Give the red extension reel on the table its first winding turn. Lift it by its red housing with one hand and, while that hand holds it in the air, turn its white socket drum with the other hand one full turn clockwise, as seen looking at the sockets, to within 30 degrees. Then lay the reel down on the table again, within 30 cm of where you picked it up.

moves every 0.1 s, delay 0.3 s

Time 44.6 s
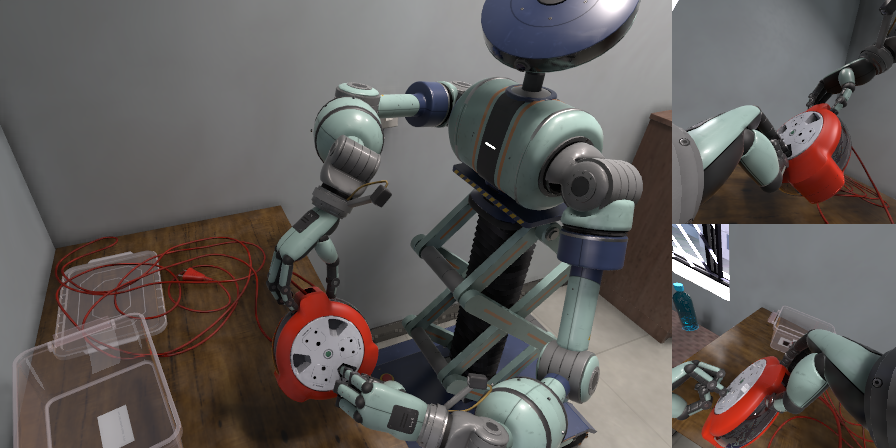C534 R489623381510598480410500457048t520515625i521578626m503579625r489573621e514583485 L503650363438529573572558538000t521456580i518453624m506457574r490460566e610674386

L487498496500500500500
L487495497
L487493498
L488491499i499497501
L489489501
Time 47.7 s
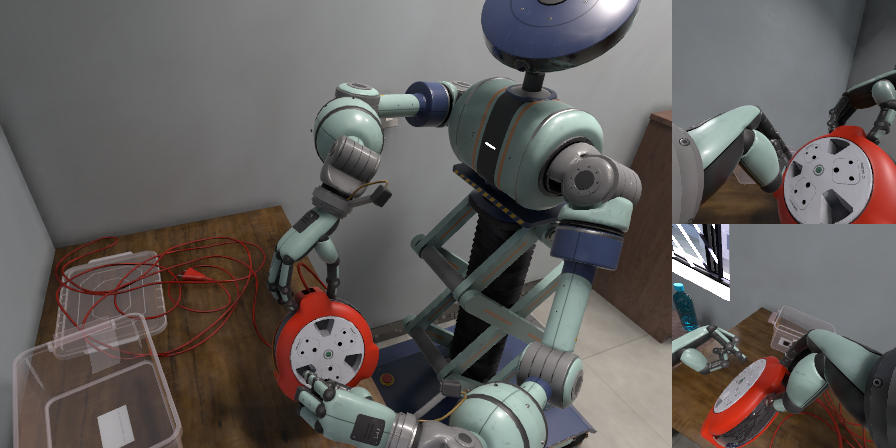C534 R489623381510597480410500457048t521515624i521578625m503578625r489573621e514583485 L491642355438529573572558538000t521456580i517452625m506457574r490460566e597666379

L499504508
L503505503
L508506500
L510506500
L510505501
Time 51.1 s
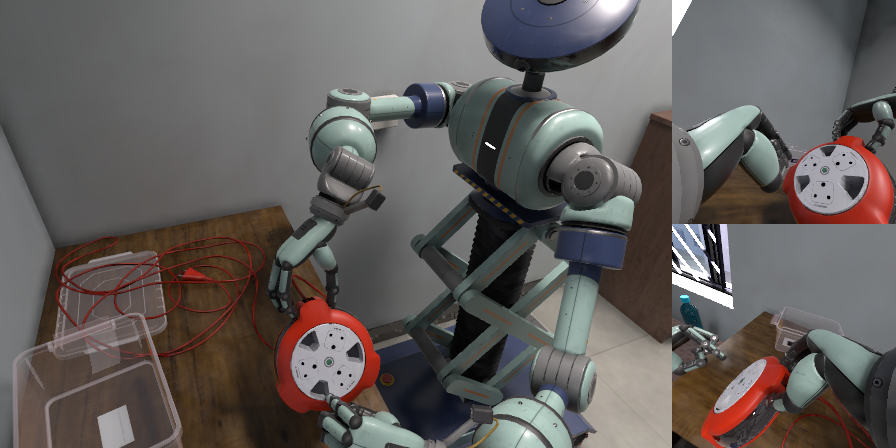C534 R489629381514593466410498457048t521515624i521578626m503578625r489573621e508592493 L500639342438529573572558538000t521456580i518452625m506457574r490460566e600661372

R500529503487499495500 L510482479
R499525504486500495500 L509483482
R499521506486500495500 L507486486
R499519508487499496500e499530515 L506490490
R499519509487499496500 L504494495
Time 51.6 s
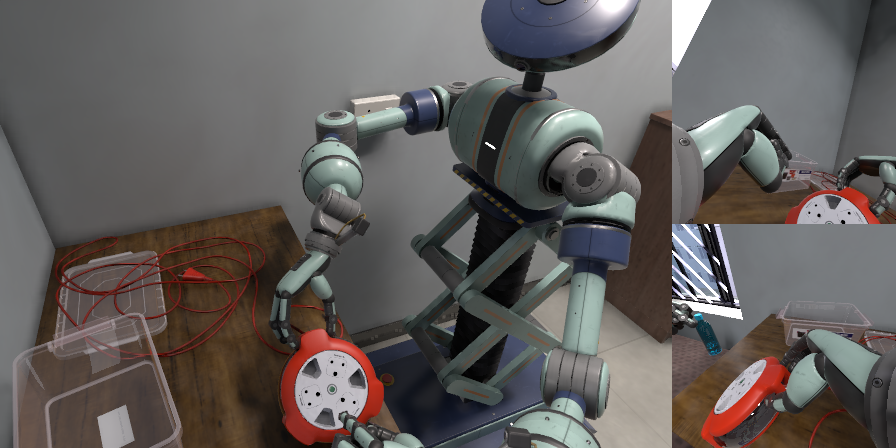C534 R489645380522582447410496456048t521515624i521578625m503578625r489573621e504605500 L504630331439529573572558537000t521456580i518452625m506457574r490460566e599654365

R498519509488500495500
R498520509488500495500
R499519508487499496500
R500520507487499495500
R500520505488499495500r499500500
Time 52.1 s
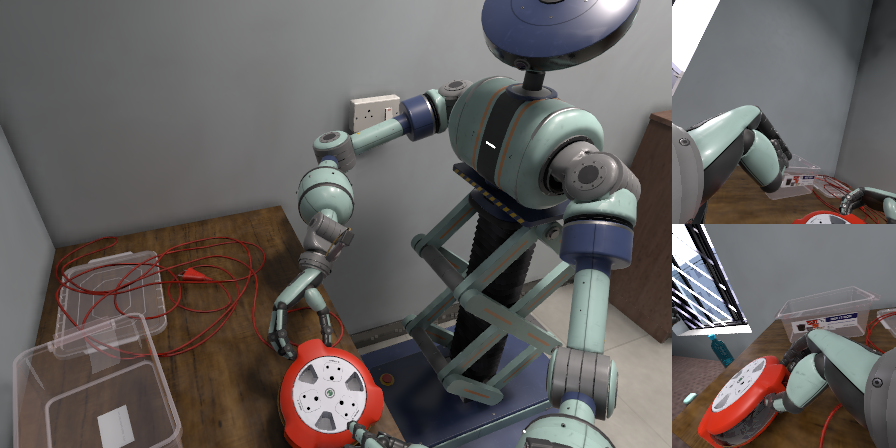C534 R488655383529564429410493457048t521515624i521578625m503578625r489573621e503623511 L506626326439529573572558537000t521456580i518452625m506457574r490460566e599649362

R501518504490499496500r498500500
R502515503492499497500r497500500
R502511502494499498500r497499500
R503506501496500499500r499499500
Rt501540488r501499500
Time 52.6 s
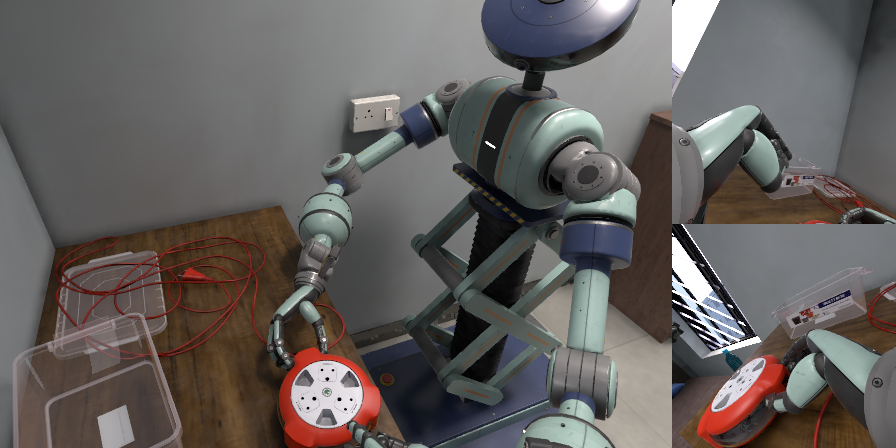C534 R486666386535542416410490457048t520515624i521578625m503579625r487574622e510644517 L506626326438529573572558537000t521456580i518452625m506457574r490460566e599649362

Rr502500500
hold
Rr502500500
Rr503500500
hold
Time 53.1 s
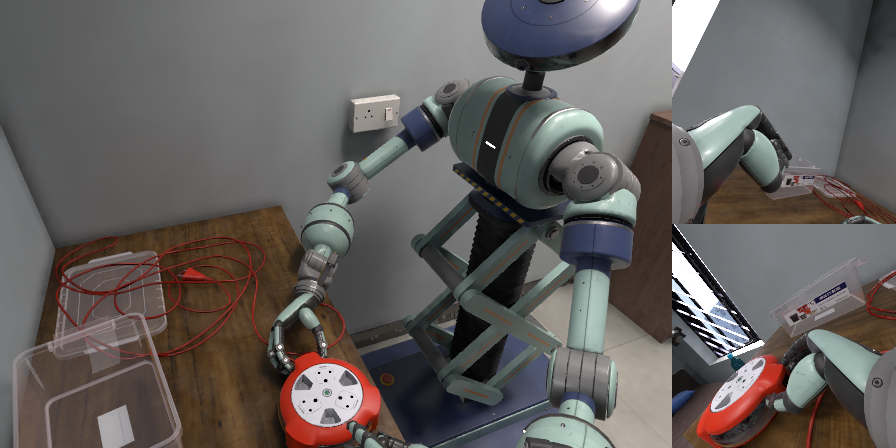C534 R486668386536537415410489457048t520515624i521578625m503579626r486573622e512647517 L506626326438529573572558537000t521456580i518452625m506457574r490460566e599649362

hold
hold
Rr500498501
hold
Rt500527494i500484497m500490497r499500500
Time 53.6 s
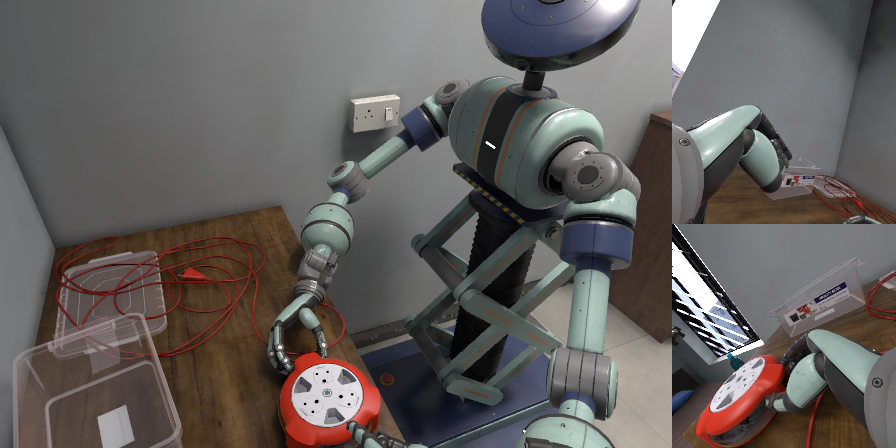C534 R486668386536538415410489457048t520515624i521578625m503579626r489574621e512646517 L506626326438529573572558537000t521456580i518452625m506457574r490460566e599649362

R503499501t500507500i500496500m500498500r500500499
Rt500499500i500501500m500501500r500501500
hold
Ri500501500m500501500r501502500
Rt501500500r501502500
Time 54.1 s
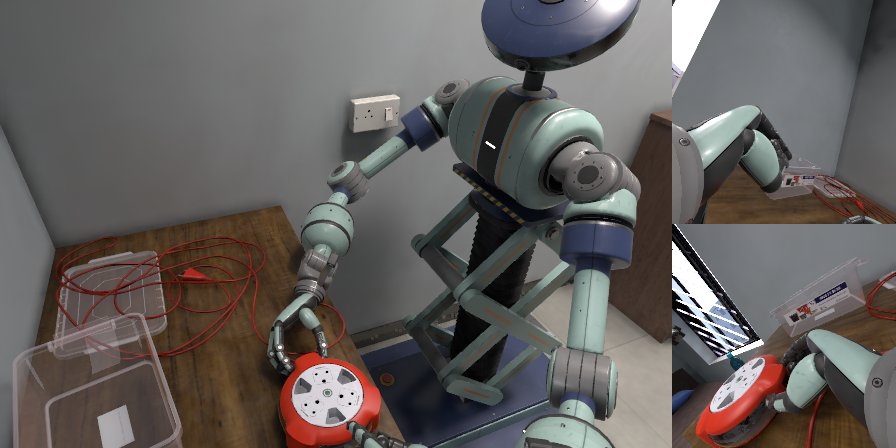C534 R486668386536538415410489457050t520514625i521579626m503580626r488574621e512646517 L506626326438529573572558537000t521456580i518452625m506457574r490460566e599649362

Rt501497500i500503500m500504500r500504500
Rt498492500i500507500m501507500r499509500
Rt496492500i500508500m501507500r499510500
Rt496496500i500504500m501503500r499508500
R502498501t497500500
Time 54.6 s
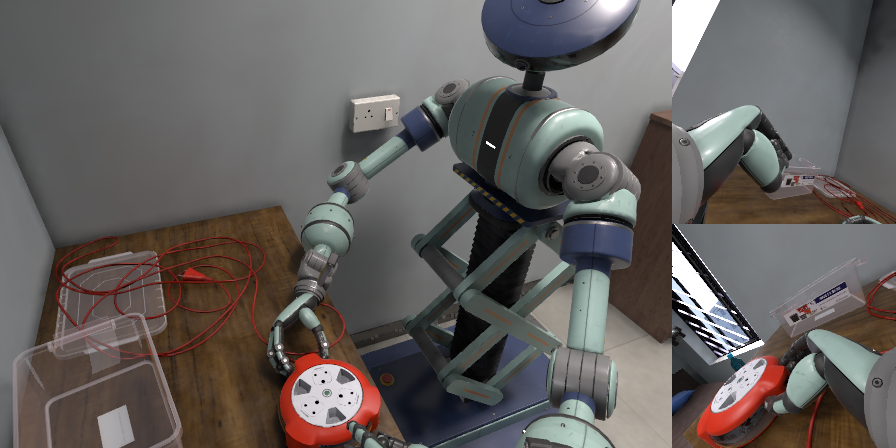C534 R486668386536537415410489457057t521511625i521582626m503583626r489577621e512647517 L506626326438529573572558537000t521456580i518452625m506457574r490460566e599649362

R502492502i500499500m500499500
R501484505
R499474510t499501500
R497467513500499500500
R496465515e481468511
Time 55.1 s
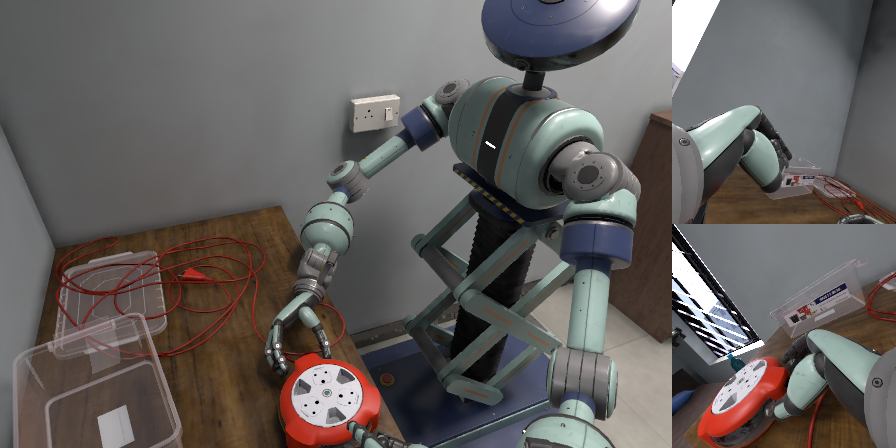C534 R486667386536537415410489457067t516506625i521587626m504588626r488587622e512646517 L506626326438529573572558537000t521456580i518452625m506457574r490460566e599649362

R496467516e482468512
R496471516e486473511
R497476515e489476510
R498480512e491477506
R499485509e493481503
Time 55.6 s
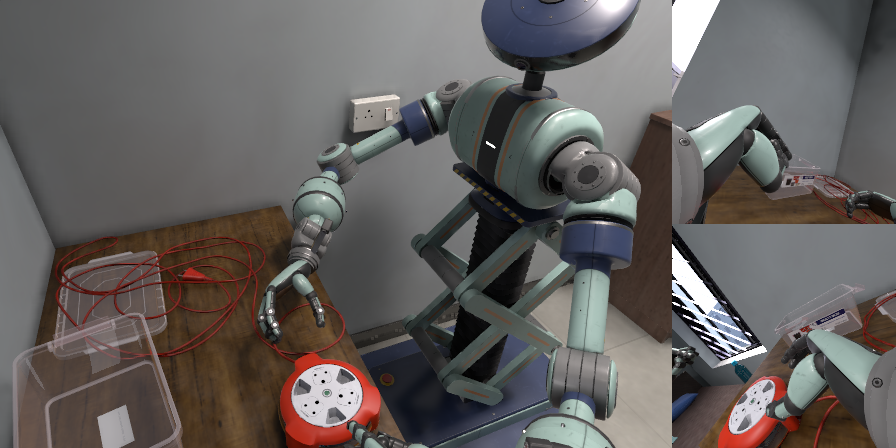C534 R483649394536537415410489457066t515507625i521587626m504587626r488587622e503633528 L506626326439529573572558537000t521456580i518452625m506457574r490460566e599649362

R501492505e496488499
Re498494496
hold
hold
hold
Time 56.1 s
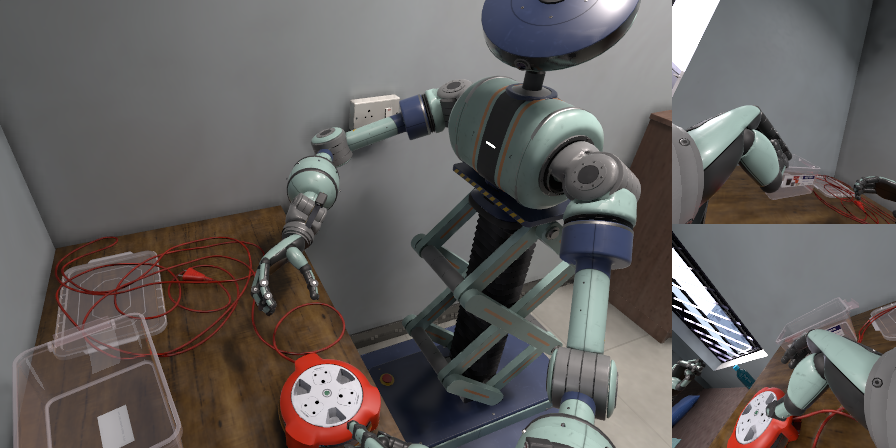C534 R481641399536537415410489457066t515507625i521587626m504587626r488587622e501628532 L506626326438529573572559537000t521456580i518452625m506457574r490460566e599649362

hold
R503500500
R503500499
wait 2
R503500501
hold
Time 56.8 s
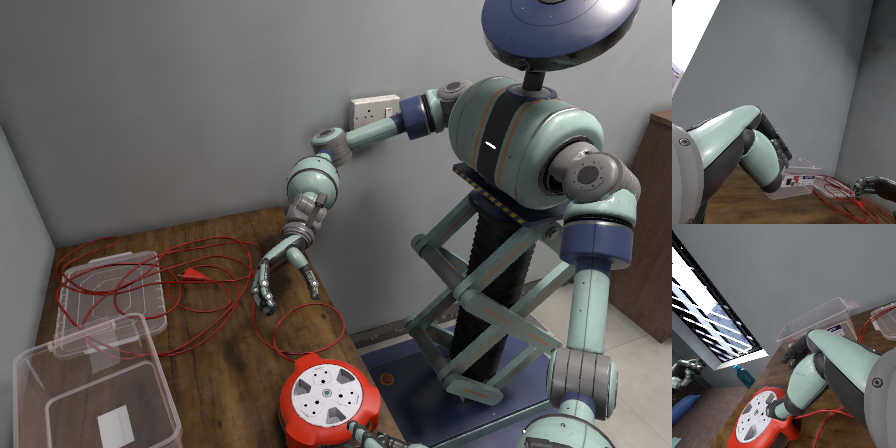C534 R481641398537537415410489457066t515507625i521587626m504587626r488587622e501628531 L506626326438529573572558537000t521456580i518452625m506457574r490460566e599649362

hold
hold
hold
hold
hold
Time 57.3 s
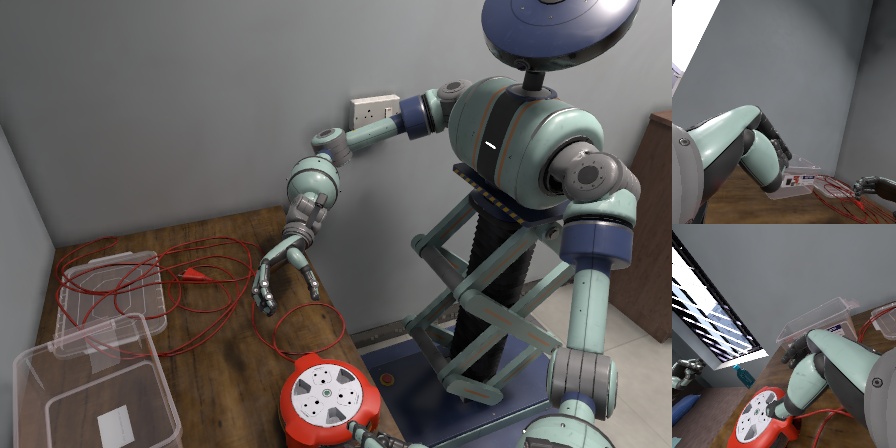C534 R481641398537537415410489457066t515507625i521587626m504587626r488587622e501628531 L506626326438529573572558537000t521456580i518452625m506457574r490460566e599649362

hold
hold
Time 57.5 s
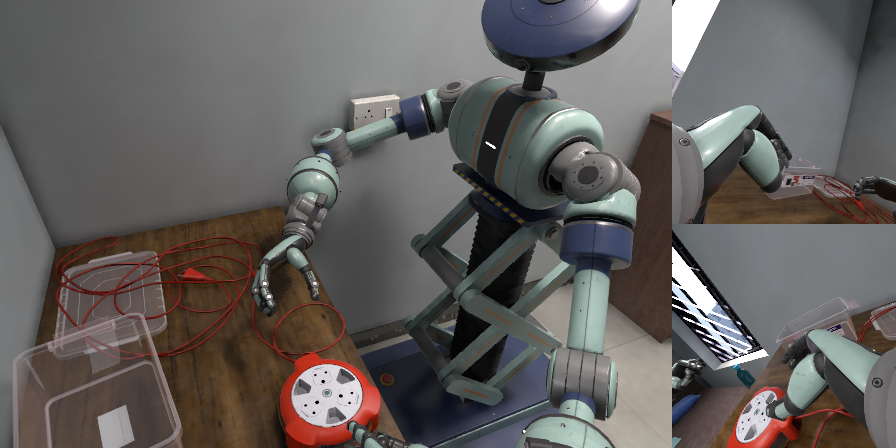C534 R481641398537537415410489457066t515507625i521587626m504587626r488587622e501628531 L506626326438529573572558537000t521456580i518452625m506457574r490460566e599649362

hold
hold
hold
hold
hold
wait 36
done
